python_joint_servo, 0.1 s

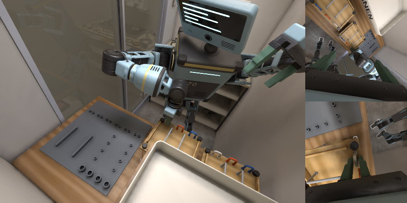R joints 133 45 -103 124 -77 84 12, 394 -178 209, 1 0 -100, -90 43 -1, 18. L joints 151 5 -77 41 -56 107 -112, 499 9 582, 3 -43 -90, 23 -88 42, 110. Torso joints 443. Base. Camera 851 -291 780, -72 2 -70, -7 99 10
right.servo_j([2.329, 0.792, -1.799, 2.167, -1.344, 1.463, 0.211])
right.gripper.move(0.018)
left.servo_j([2.633, 0.082, -1.340, 0.710, -0.985, 1.873, -1.956])
left.gripper.move(0.110)
torso.move(0.443)
base.move(0.000, 0.000, 0.000)

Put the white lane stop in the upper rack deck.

right.servo_j([2.355, 0.795, -1.772, 2.157, -1.303, 1.495, 0.201])
left.servo_j([2.633, 0.083, -1.340, 0.712, -0.984, 1.873, -1.955])
